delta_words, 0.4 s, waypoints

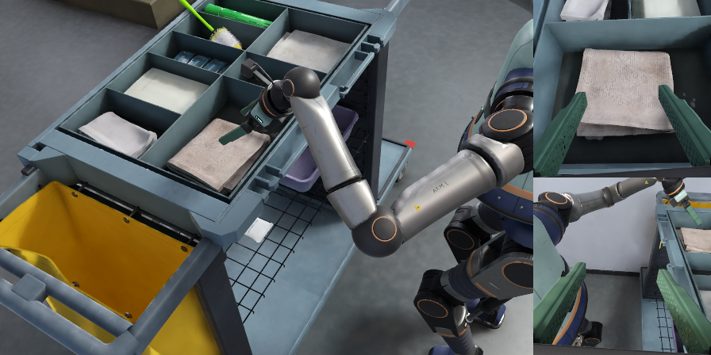R 344 602 1102, -45 37 -81, -86 5 50, 80. L -147 758 828, -63 69 36, 48 -3 88, 80. Camera 1904, -8 74 66, 99 11 0

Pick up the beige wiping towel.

R right 0 L left 12 down 3 near 9 tipnear 1 ccw 3 tipleft 1
